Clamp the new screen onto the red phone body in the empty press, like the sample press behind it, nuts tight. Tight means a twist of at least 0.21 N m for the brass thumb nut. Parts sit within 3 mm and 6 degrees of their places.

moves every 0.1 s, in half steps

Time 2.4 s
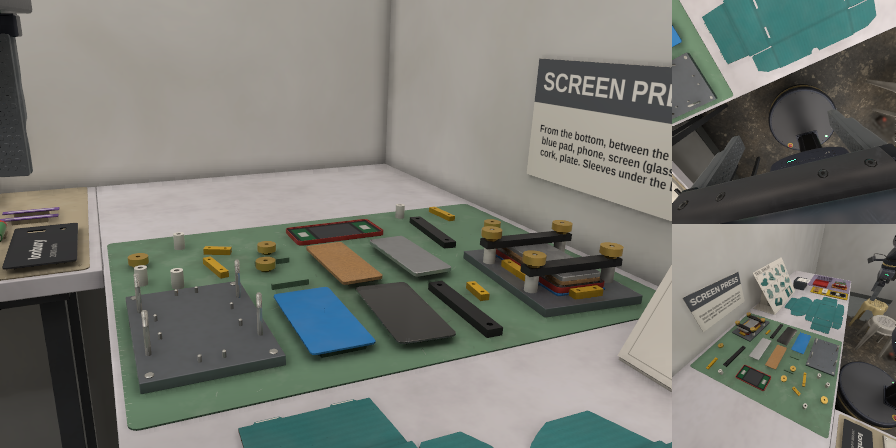C518 R459523320500600500527500404110e390428289

hold
B501502500
B505509502
R500500500 B510518504
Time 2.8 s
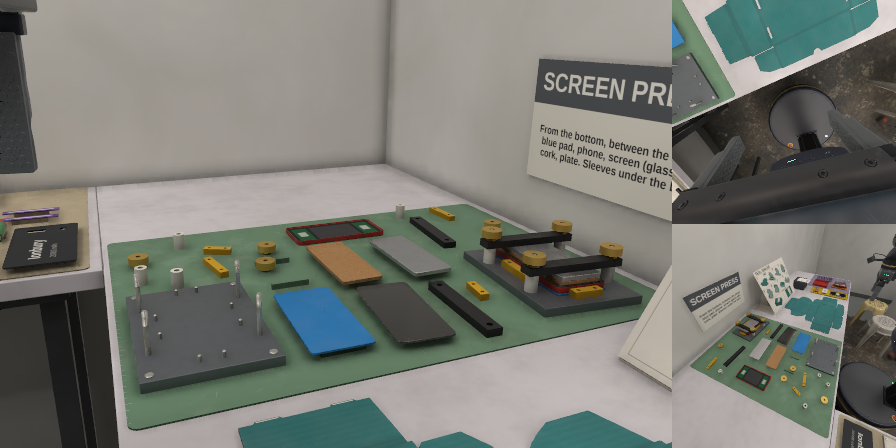C518 R460523323500600500528500404110e390428291

B515527505
B519534507
B522540508
B526547510
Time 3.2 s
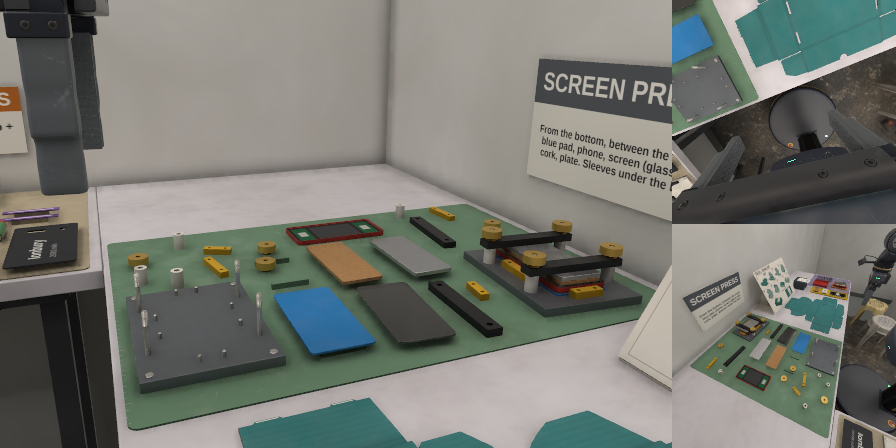C518 R463523343500600500530500405110e394428308

B528551511
B531556512
B532558511
B533559511
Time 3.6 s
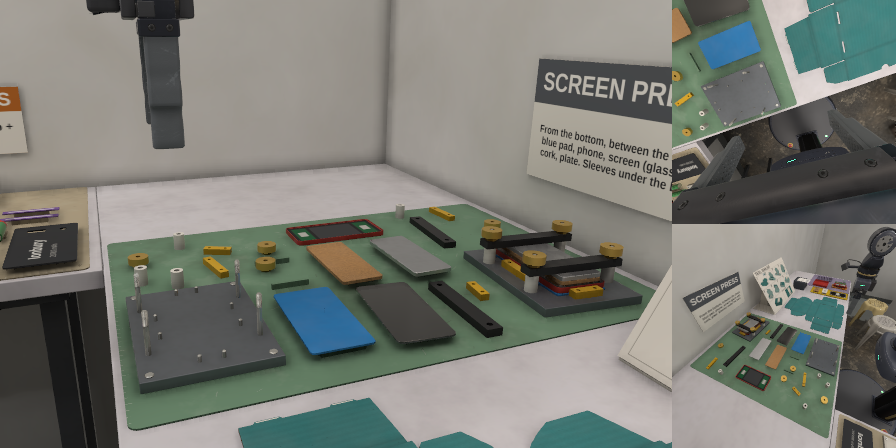C518 R467523374500600500533500406110e399428335

B533559512
B531557512
B529553511
B527550510
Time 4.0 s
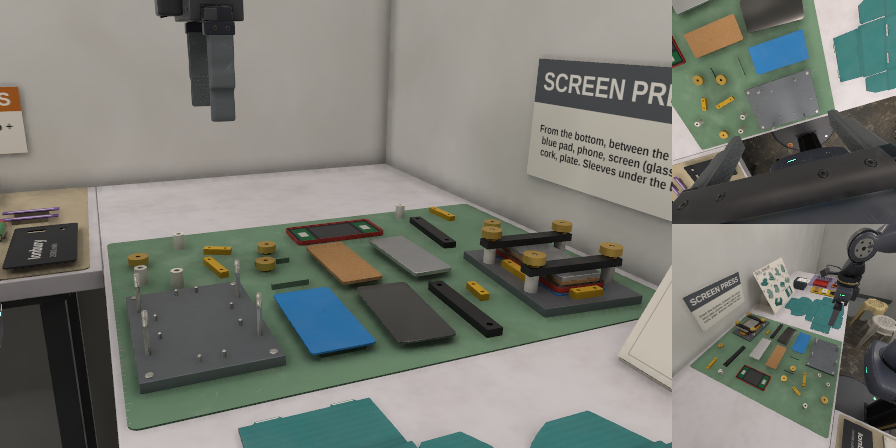C518 R470523405500600500536500407110e403428364

B524543509
B521537508
B517530506
B512522504
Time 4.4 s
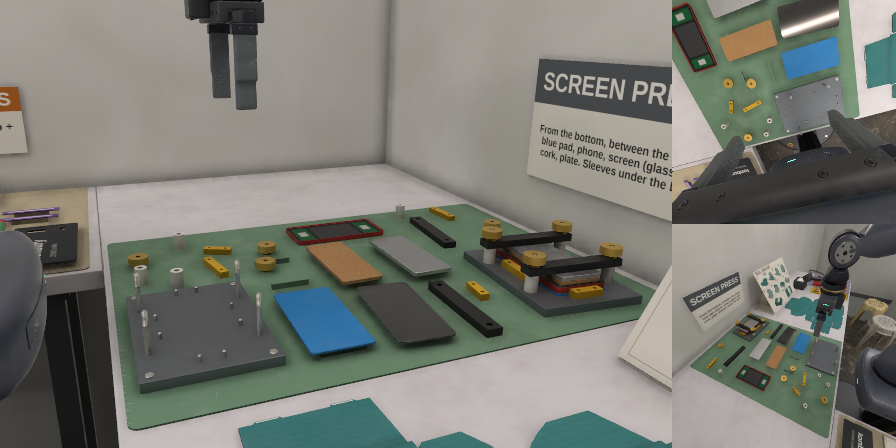C518 R472523424500600500538500408110e406428384

B507513503
hold
hold
hold
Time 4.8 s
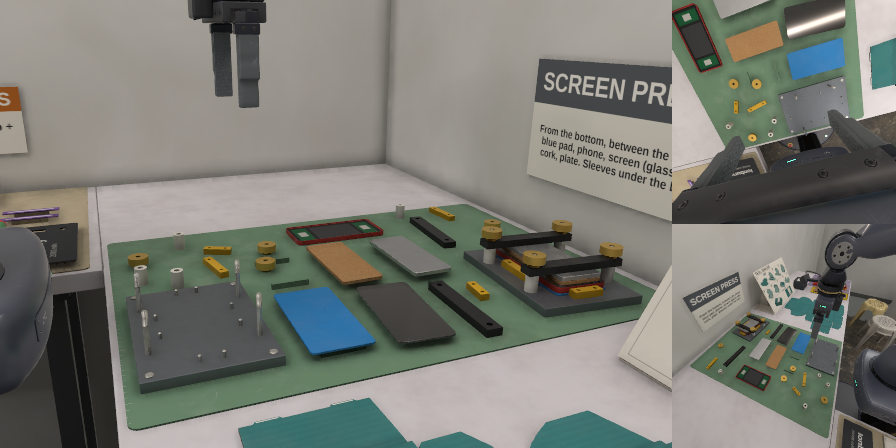C518 R471523426500600500539500408110e406428388

hold
hold
hold
R498504501500504500460
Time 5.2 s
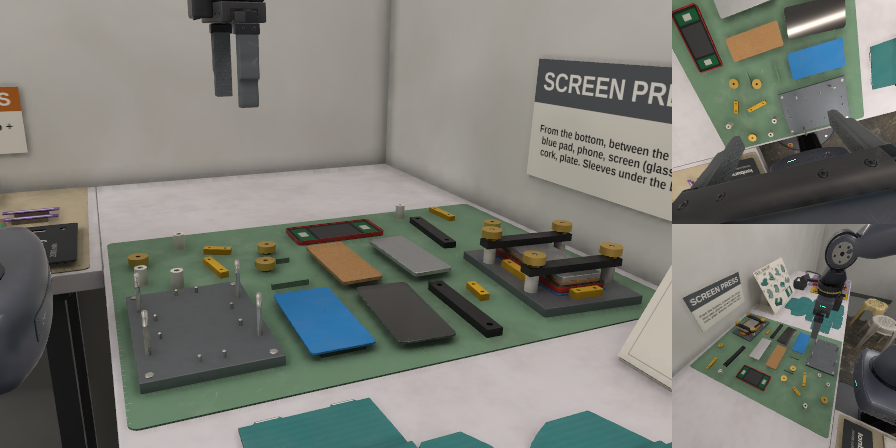C518 R471523427500600500538500408110e406428388

R492532512500526500460
R484564524500552500460
R475590535500574500460
R470606542502588499460
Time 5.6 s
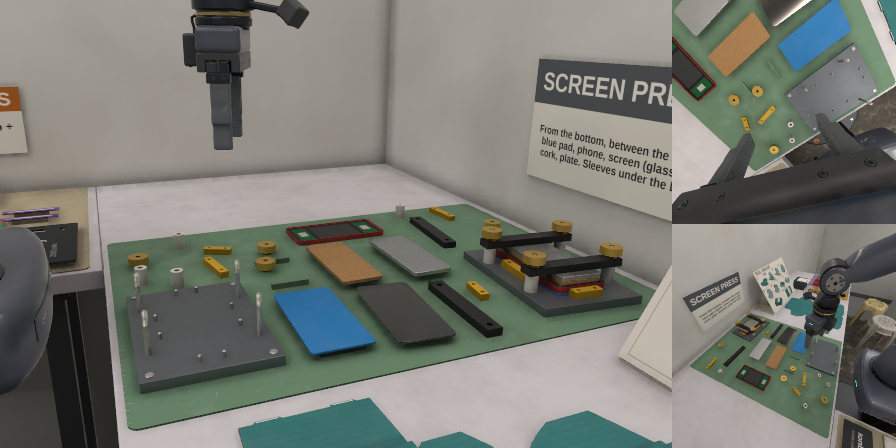C518 R467539433500600499495499400077e411429392

R470612545502594499460
R470612545503594500460
R472610543503590500460
R473606539502584499468
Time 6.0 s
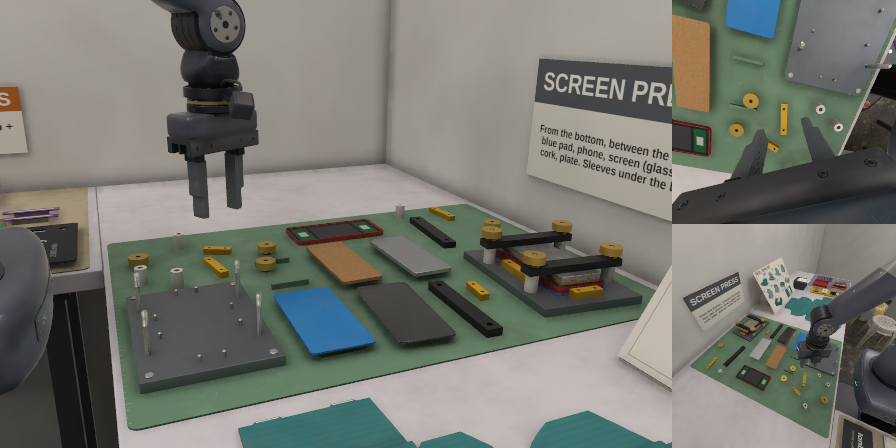C518 R461564443500600500432500426041e424435407

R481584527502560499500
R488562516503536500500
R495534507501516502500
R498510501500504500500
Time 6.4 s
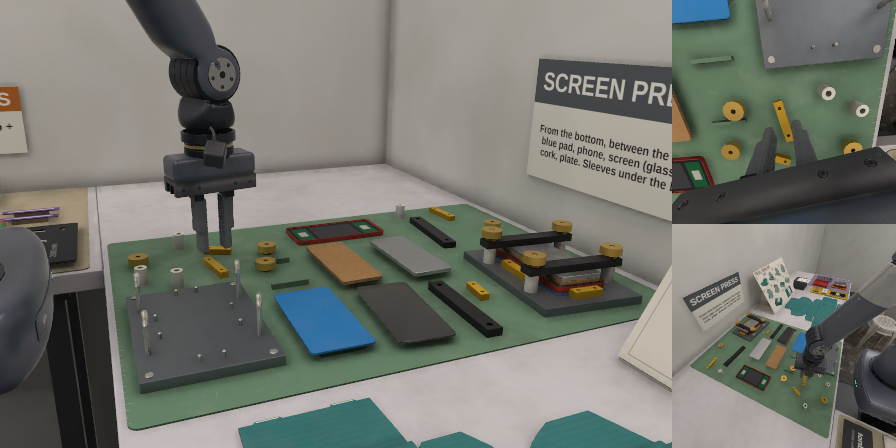C518 R459575446500600500417500445022e432441418

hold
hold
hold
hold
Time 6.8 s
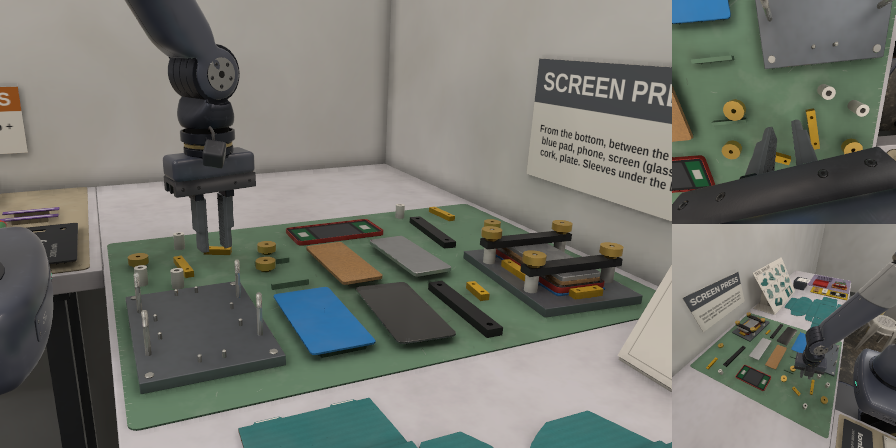C518 R459575446500600500417500444022e432441418

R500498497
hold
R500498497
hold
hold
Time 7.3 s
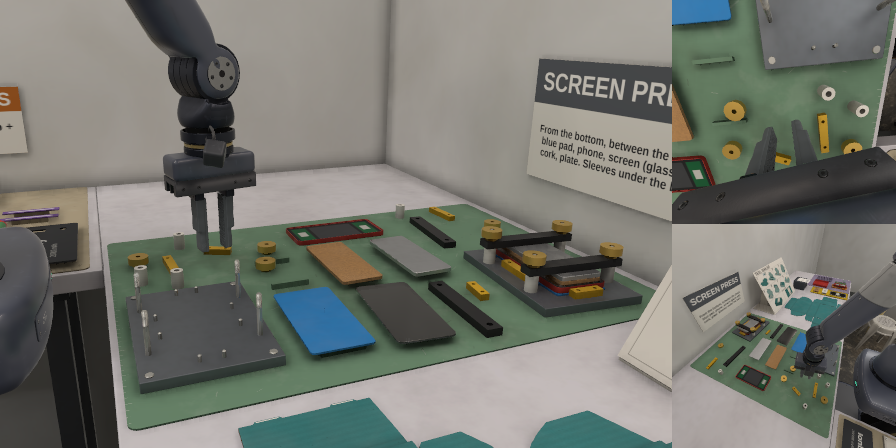C518 R459575446500600500417500444022e432441418

R466498498500508500500
R433498500500514500500
R425498499500516500500
R438498499501514502500
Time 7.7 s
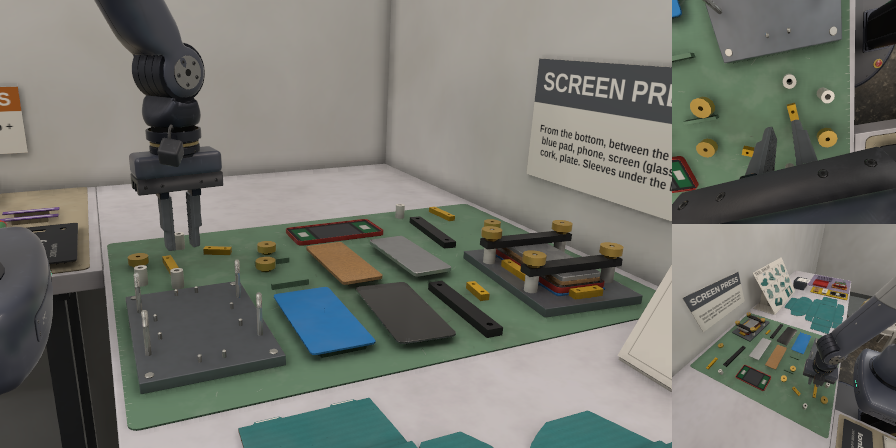C518 R446575446500600500412500453022e426439418

R465498499501508502500
R487500498
R499500498
hold
R500502500
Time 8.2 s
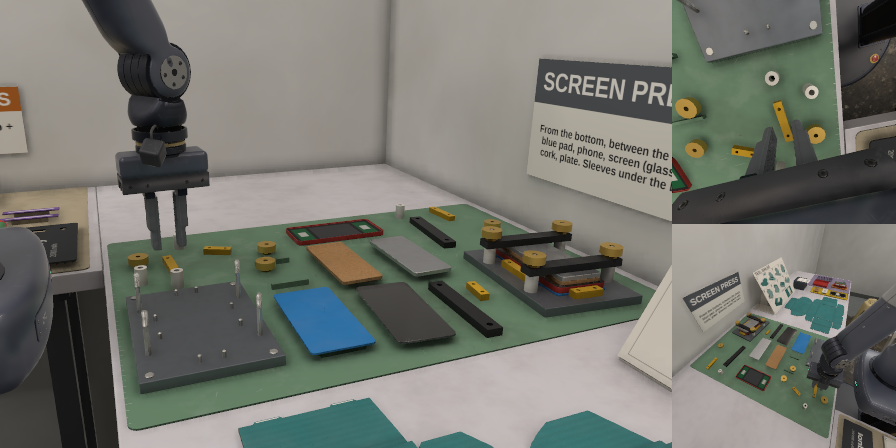C518 R443575446500600500411500455022e424438418

R500516500
R498530501
R501532502
R500528500
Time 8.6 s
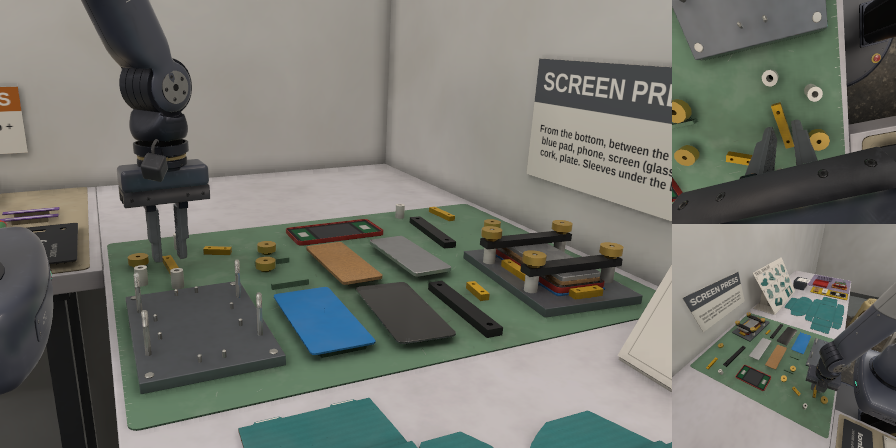C518 R443580447500600500411500455022e427442423

R499520498
R499510498
hold
hold
